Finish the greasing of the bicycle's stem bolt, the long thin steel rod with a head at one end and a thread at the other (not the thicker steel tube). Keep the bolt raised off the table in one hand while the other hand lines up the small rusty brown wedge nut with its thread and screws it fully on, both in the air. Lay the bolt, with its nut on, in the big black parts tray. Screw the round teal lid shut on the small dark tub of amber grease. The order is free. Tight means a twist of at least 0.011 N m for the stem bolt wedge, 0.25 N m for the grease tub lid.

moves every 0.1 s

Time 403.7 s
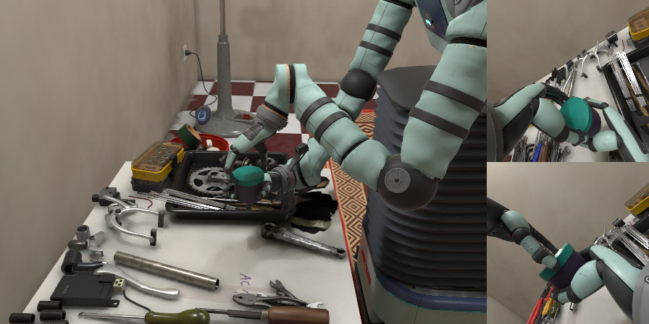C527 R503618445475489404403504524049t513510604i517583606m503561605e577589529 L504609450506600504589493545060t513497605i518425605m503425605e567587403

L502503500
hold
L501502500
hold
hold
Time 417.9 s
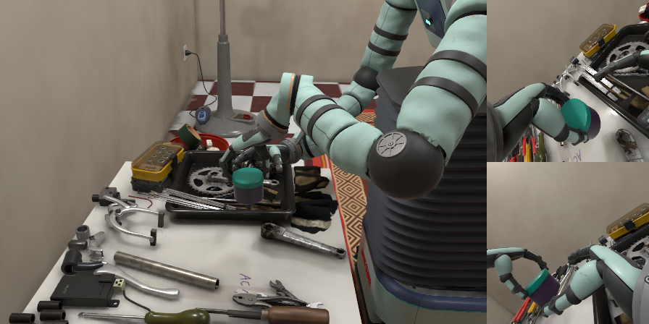C527 R509615469475500403403500525081t513490603i518589604m504589606e591592553 L503609449505600502599495487060t513497605i517425605m504424605e554565377

hold
hold
hold
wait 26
R502499506 L499502501500496500500
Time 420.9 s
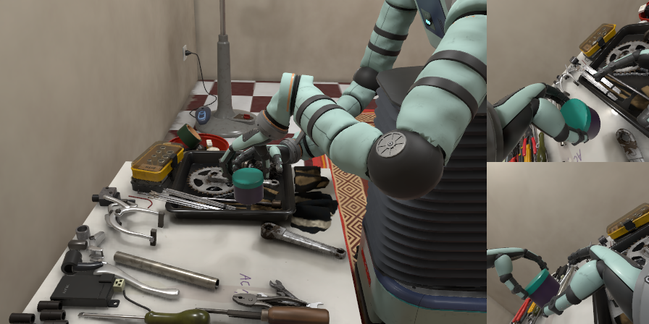C527 R509615469475500403403500525081t513490603i518589604m504589606e591592553 L503609450505600501599495487060t513497605i517425605m504424605e554565377

R503496514 L497504501499492500500
R506493523 L495507501499488501500
R508492531 L494510501499484501500
R508490535 L493511501499482501500
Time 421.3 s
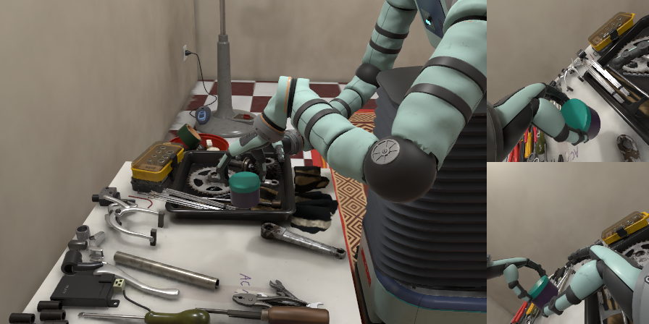C527 R511613479475500403403500525081t513490603i518589604m504589606e595591562 L501613450504600501600496505060t513497605i517425605m504424605e554570382

R508490536 L493511501499482501500e500513520
R509490535 L492511501499482501500e500512521
R508490532 L492511501499482501500e501513523
R506493524 L493512501499481501500e502513524
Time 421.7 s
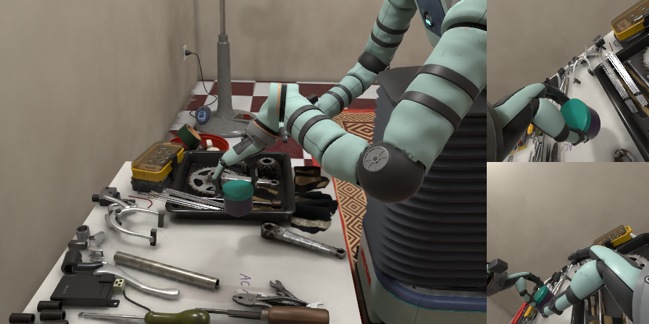C527 R514608495475501403403500525081t513490603i518589604m504589606e599585576 L497618450503600501595496532060t513497605i517425605m504424605e555576391

R504496515 L493514501499481502500
R502498508 L493518501499482502500
R501500504 L494522501499482501500
R501500501 L494524501499483501500
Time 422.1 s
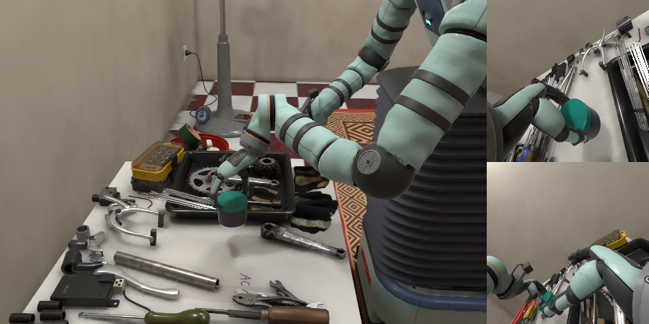C527 R515607499475500403403500525081t513490603i518589604m504589606e599583580 L494626450502600500581498558060t513497605i517425605m504424605e556581402

L494525501499485501500
L496521501500489501500e496501515
L499516501500494501500
L500512500500497501500
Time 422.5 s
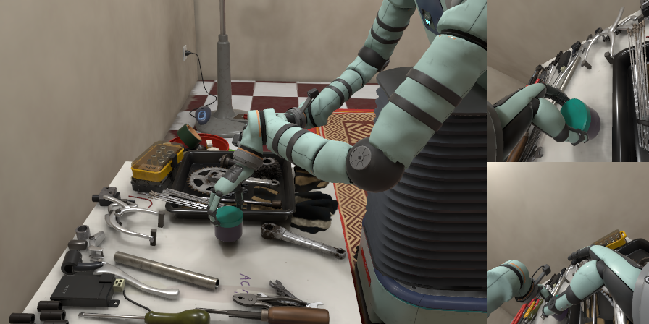C527 R515607499475500403403500525081t513490603i518589604m504589606e599583580 L492635451501600500570500571060t513497605i517425605m504424605e555582409

L500509500
L500506500t502471496i501518498m499510499
L501504500
L501502500
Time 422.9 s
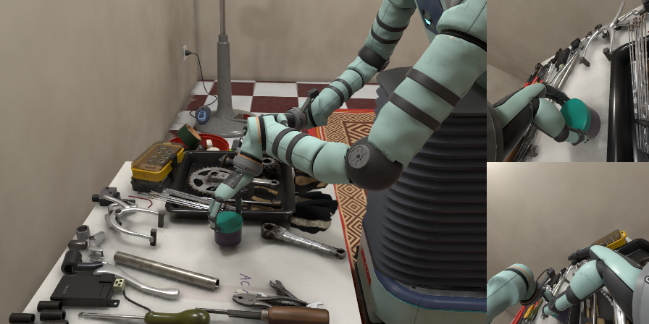C527 R515607499475500403403500525081t513490603i518589604m504589606e599583580 L492638451500600500570500572060t513497605i518425605m504424605e555583410

hold
hold
L500500499
hold
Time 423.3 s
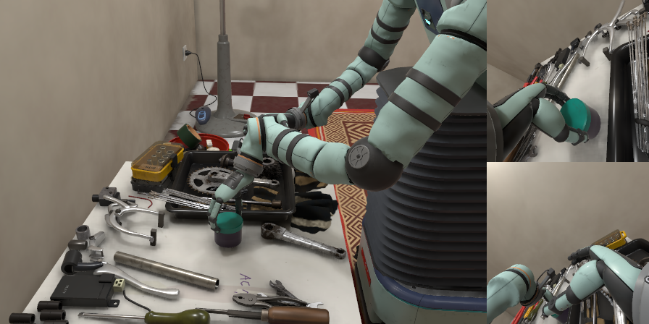C527 R515607499475500403403500525081t513490603i518589604m504589606e599583580 L492639451500600500570500572060t513497605i518425605m504424605e555583410

hold
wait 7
L501501500
hold
hold
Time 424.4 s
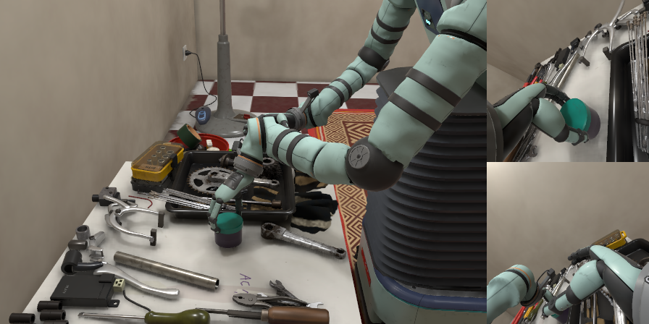C527 R515607499475500403403500525081t513490603i518589604m504589606e599583580 L492639451500600500570500572060t513497605i518425605m504424605e555583410

L500501500t501473497i500517499
Lt501487500i500508500m499505500
Lt501500500i500499500m500500501
Lt500501500m500499500
Lt500501500i500498500m500498500
Lt500501500i500498500m500498499
Lt500502500i500497500m500497500
Lt500508500i500492500m500492500
Lt500508499i500492500m500492500
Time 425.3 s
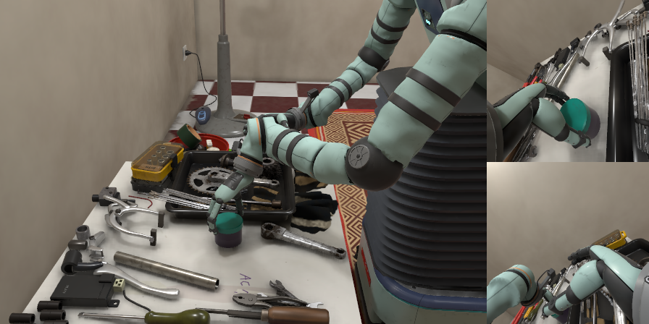C527 R515607499475500403403500525081t513490603i518589604m504589606e599583580 L492639451500600500570500572075t513505605i518417605m504417606e555583410

Lt500506499
hold
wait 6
L501498500
L501495500
